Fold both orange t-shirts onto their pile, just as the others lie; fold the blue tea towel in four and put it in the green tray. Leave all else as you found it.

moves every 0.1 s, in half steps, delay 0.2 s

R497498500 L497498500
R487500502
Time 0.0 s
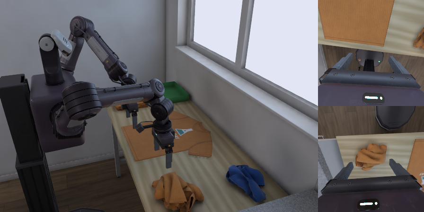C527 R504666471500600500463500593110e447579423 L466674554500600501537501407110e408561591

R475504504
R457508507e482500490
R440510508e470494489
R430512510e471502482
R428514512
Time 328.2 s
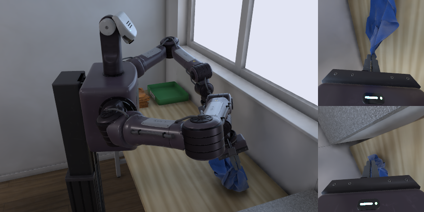C527 R576669458537593503408537493003e526587389 L571668531537593502407537494002e514588594

hold
R499500502
hold
hold
hold
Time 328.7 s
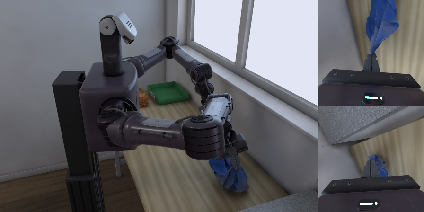C527 R576669459537593503408537493003e527587389 L571668531537593502407537494002e514588594

hold
R497496500
R497492500 L498492499
R497482500e503486503 L498482499e503484497
R497470500e505472504 L497470500e501470498
R497460500e505462504 L497460500e501462498
R497454500e502458504 L497454500e501458498
R498448499e500456503 L497448500e501456498
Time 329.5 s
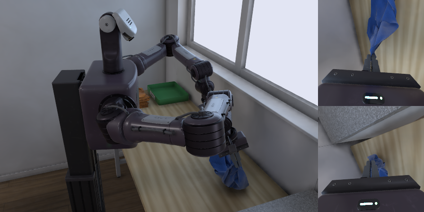C527 R576664459537593503408537493003e527581389 L571664531537593502407537494002e514582594

R498450499e500456503 L497450500e501458498
R497454500e503460503 L497454500e501460498
R497458500e505462504 L500456500e503460497
R497458500e503460503 L500458500e503460497
R497458500e502460504 L497458500e501460498
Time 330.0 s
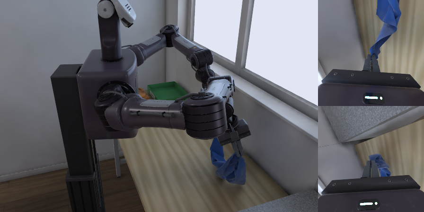C527 R576651459537593503408537493003e526569389 L571651531537593502407537494002e514570594

R497460500e503462503 L496458499e501462498
R497460500e503462503 L497458500e503462497
R497460500e503462503 L497462500e503462497
R497460500e503462503 L497460500e503462497
R497460500e503462503 L497460500e503462497
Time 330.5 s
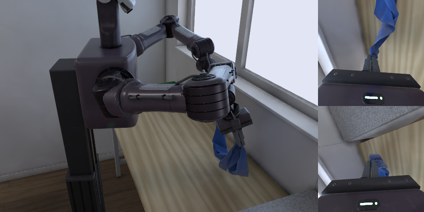C527 R576640459537593503408537493003e526558389 L571639531537593502407537494002e514559594

R497458500e503462503 L497458500e503462497
R497458500e503462503 L497458500e503462497
R497458500e503460503 L497458500e503462497
R498460499e503460503 L497460500e503462497
R498462499e503462503 L498462499e503462497
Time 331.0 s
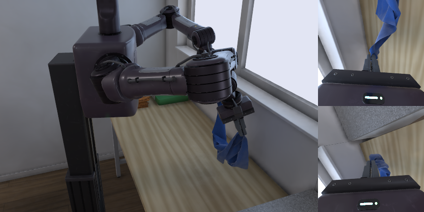C527 R576629459537593503408537493003e526547389 L571628531537593502407537494002e514548594

R497470500e505466504 L498470499e504466498
R497480500e505478504 L497480500e504476498
hold
hold
hold
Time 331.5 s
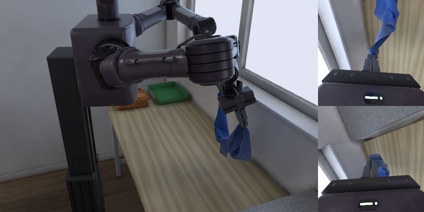C527 R576621459537593503408537493003e527540390 L571621531537593502407537494002e514540594

hold
hold
hold
hold
hold
hold
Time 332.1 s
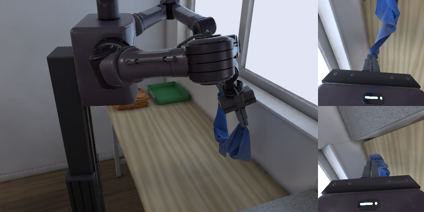C527 R576621459537593503408537493003e527540389 L571621531537593502407537494002e514540594

hold
hold
B498503503
B493512510
B486524520
B479535529
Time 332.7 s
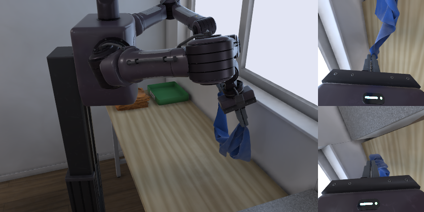C527 R576621459537593503408537493003e527540390 L571621531537593502407537493002e514540595

B473543536
B469549541
B467552543
B468551543
B470547540
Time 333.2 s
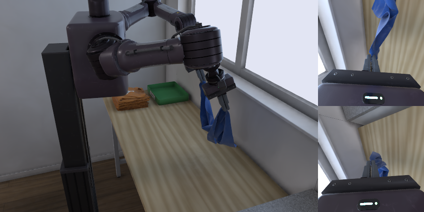C527 R564621494537593507409537482003e524539419 L551621565536593506409537483002e486540621

L504498490 B474541535
B480532528
B486522519
B493511510
hold
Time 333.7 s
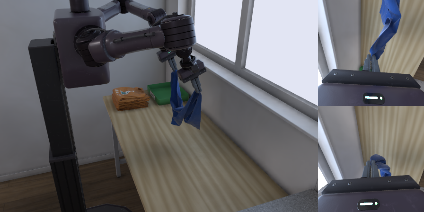C527 R544621533536593512412538470003e515540452 L521621601535593511412537470002e451540647

hold
hold
hold
hold
hold
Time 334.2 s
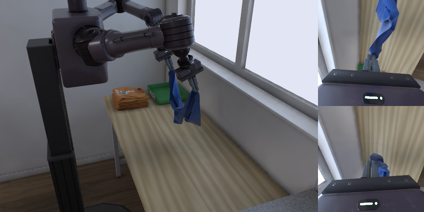C527 R543622535535593513413537469003e514540456 L519621604534593512412537469002e446540649

hold
hold
hold
hold
hold
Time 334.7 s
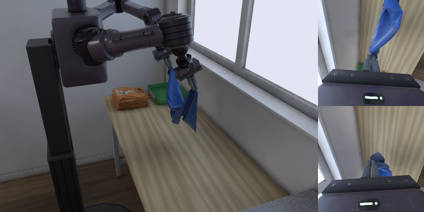C527 R542621537535593513413537468003e514540456 L518621605535593512413537469002e446540650

hold
hold
hold
hold
hold
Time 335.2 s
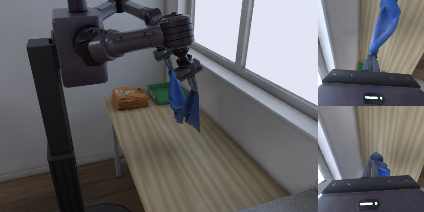C527 R542621536535593513413537468003e514540456 L518621605535593512412537469002e446540650

hold
R499498489 L492498509
R501500477 L486500519
R503500466 L479500530
R504500456 L475500537
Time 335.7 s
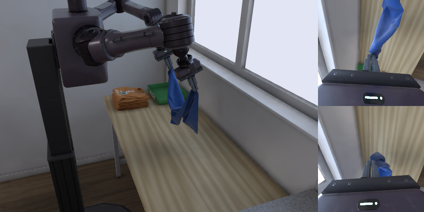C527 R543621535535593513413537468003e513540454 L517621606535593512412537469002e444541651

R507500450 L476502540
R507502450 L476502540
R508502451 L476502543
R508502451 L476502543501500498500
R507502453500502500500 L476502543
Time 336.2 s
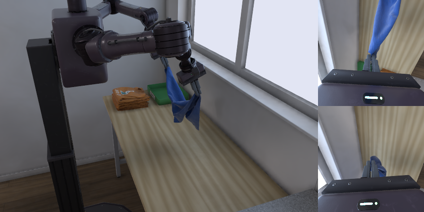C527 R545622523535593513413537468003e507543442 L511622617535593512412537469002e432544657

R506502454 L476500540
R506500463e481502476 L479500532
R505500473 L485500524e480502504
R500500484 L492500512e494496500
L497500503
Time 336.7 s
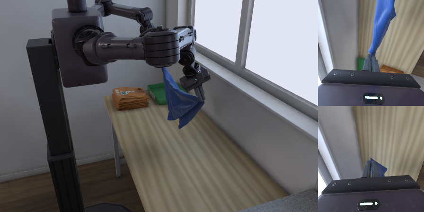C527 R547623512535593513413537469003e502545434 L506622626535593512413538469002e422546660

hold
hold
hold
hold
hold
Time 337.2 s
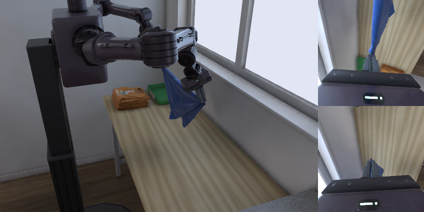C527 R547623510535593513413537469003e501545432 L506623628535593512413537469002e421546660

hold
hold
hold
hold
hold
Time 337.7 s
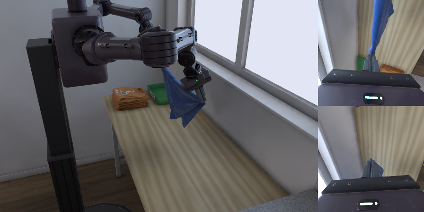C527 R547623510535593513413537469003e501545432 L505623628535593513413537469002e421546660

hold
hold
hold
hold
hold
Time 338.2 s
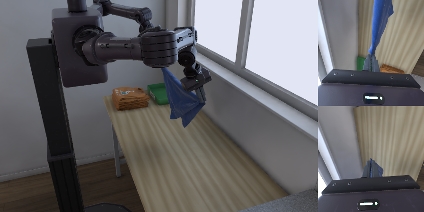C527 R547623510535593513413537469003e501545432 L505623628535593512413537469002e421546660

R498500499
R498508499e505510504 L497508500e505508497
R497522500e503526503 L497522500e506524500
R497538500e505536504 L497538500e506536500
R498542499e505536504 L498544499e506538500
R498540499e503536503 L498540499e507536498
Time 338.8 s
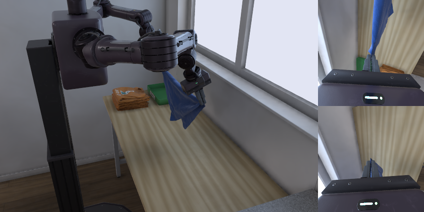C527 R547628510535593513413537469003e501550432 L505628628535593513413537469002e421550660

R498536499e503536503 L496534499e504534498
R496532499e502534504 L496530499e504534498
R496534499e502538504 L497534500e504538498
R497538500e503544503 L498540499e506544500
R498538499e503540503 L498538499e506542500
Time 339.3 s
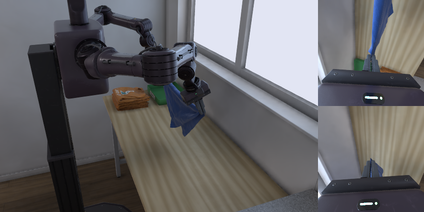C527 R547639510535593513413537469003e501560432 L505638628535593513413537469002e421561660

R498536499e503536503 L497534500e504538498
R498530499e502534504 L497530500e504534498
R497518500e502528504 L496520499e504528498
hold
L498498499
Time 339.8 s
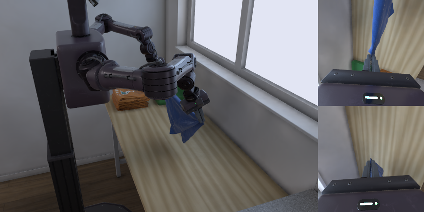C527 R548648510535593513413537469003e501570432 L505648628535593513413537469002e421571660

hold
hold
hold
hold
hold
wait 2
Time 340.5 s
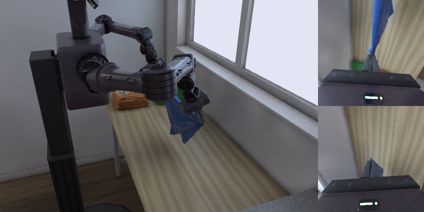C527 R547648510535593513413537469003e501570432 L505647628535593512413537469002e421571660

L497498500
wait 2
R513498503 L512498505
R533500511 L528498511
R552500519500498500500 L544500517500498500500
R565500526 L555502522
R561498524500498500500 L551500521500498500500
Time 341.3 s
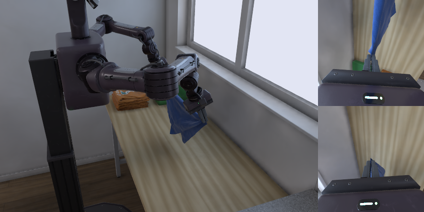C527 R554648513535593513413537468003e504570436 L511647630535593513413537468002e425570659

R548498518 L539498516501498498500
R530496511500498497500 L526496510501498498500
R516498506 L514496505
R504508501e506498511 L502508501500498497500
R493524496503500497500e502504501 L491524498501498496500
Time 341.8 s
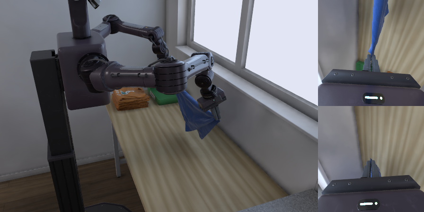C527 R566648517535593513413537467003e509570443 L522648634535593513413537467002e431570657

R483538493502500494500 L481540494502498494500
R474550490502500494500 L471550491502500494500e490514505
R462550485502500494500 L462550485502500494500e483514507
R453544480502500494500 L453544480502500494500
R443542477502500494500 L442542478502500494500
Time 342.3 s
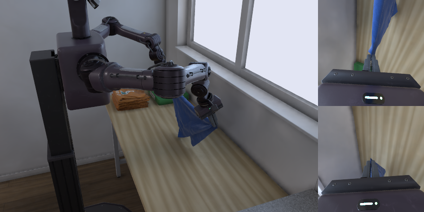C527 R563657516538591515415541467003e508572441 L518657633538591515415541467002e430573658

R436542476502500494500 L436540476501500493500
R436542476502500494500 L436542476502500494500
R439544476502498494500 L439544478502500494500
R442546478502498494500e477518472 L443546480501500496500
R445548478501500496500 L445548478501500496500
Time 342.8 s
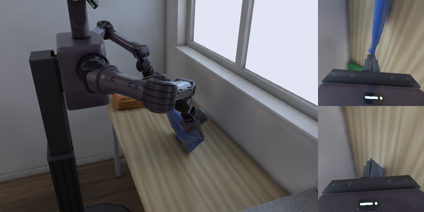C527 R547669510543589517417546468003e501579431 L502669627543588517418547468002e420579661

R446548479501500496500 L446550479501500496500
R446550479501500496500e473530476 L446550479501500496500
R446550479501500496500e470532476 L446548479501500496500e467528501
R448550481503500497500e469530478 L448548481501500496500e460534500
R448550481503500497500e472526481 L448550481502500494500e460534497
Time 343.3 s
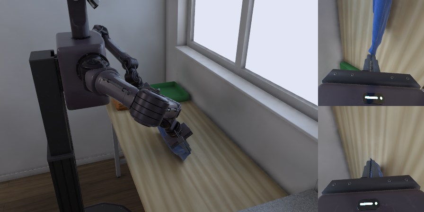C527 R531685504547586518419550469003e492587423 L486685620547586518419550469002e410587662

R451548480502500494500e474522485 L449548482e469530496
R449548479e478524489 L449548482e476530494
R449548479e484524494 L449548482e484532494
R451546480e490526499 L451548483e495534493
R451546480e495528503 L452546482e502538491
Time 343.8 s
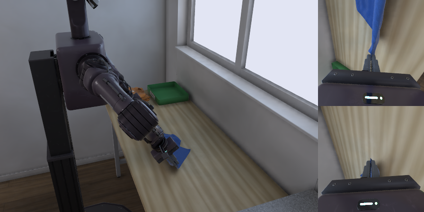C527 R517698498549585519421553469003e485594419 L472698615548585519420552469002e402596661

R452546482e496532505 L452544482501500498500e501542490
R454542483e498532506 L454542483e502542489
R457538486500500500500e499528507 L458538484
R462532485e498524506 L462532485
R467526487499500502500e493520502 L467526487499500502500e495524490
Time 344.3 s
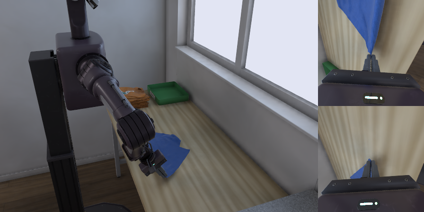C527 R506710494549585519421553469003e484600419 L460710611549585519421552469002e402604659

R468522488499500504500 L471522488499500504500e490518494
R475516492499500504500 L474516490
R484510494 L484510494499500502500
R490506496 L491504498
L496502499
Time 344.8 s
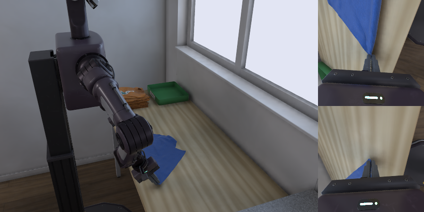C527 R498716491547586518419550469003e483605420 L452716608547586519420550469002e402610657

hold
hold
L498498499
R497496500499500502508
R497494500
R498494499500500500514
